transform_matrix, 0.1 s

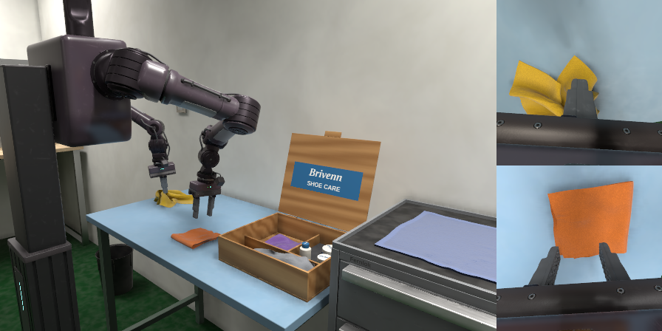R 398 -75 84, -11 7 -99, -99 5 11, 52. L 482 296 82, 11 -1 -99, -90 43 -10, 0. Base. Camera -363 -1035 523, 71 68 -21, 69 -72 0
right matrix: -0.061 -0.992 -0.109 0.398 -0.996 0.053 0.074 -0.075 -0.068 0.113 -0.991 0.084; gripper: 0.052
left matrix: -0.426 -0.898 0.107 0.482 -0.904 0.428 -0.006 0.296 -0.041 -0.099 -0.994 0.082; gripper: 0.000
base: 0.000 0.000 0.000

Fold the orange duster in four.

right matrix: -0.189 -0.979 -0.081 0.392 -0.981 0.184 0.062 -0.073 -0.046 0.091 -0.995 0.088; gripper: 0.054
left matrix: -0.427 -0.898 0.107 0.482 -0.904 0.428 -0.005 0.295 -0.041 -0.099 -0.994 0.082
